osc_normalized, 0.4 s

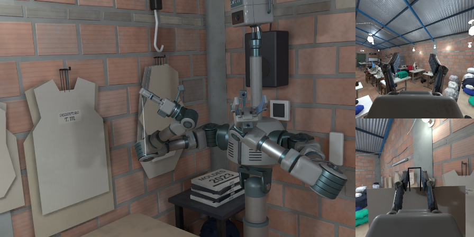R 454 -229 1651, 62 -54 57, -66 -75 0, 31. L 486 285 1640, 60 56 57, 68 -73 -1, 70. Base. Camera 1388 846 1775, -71 -68 -17, -68 73 -5

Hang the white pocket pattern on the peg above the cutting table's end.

[0.001, 0.000, 0.000, 0.000, 0.000, 0.000, 1.00, 0.001, 0.000, 0.000, 0.000, 0.000, 0.000, -0.46, 0.008, -0.009, 0.124]
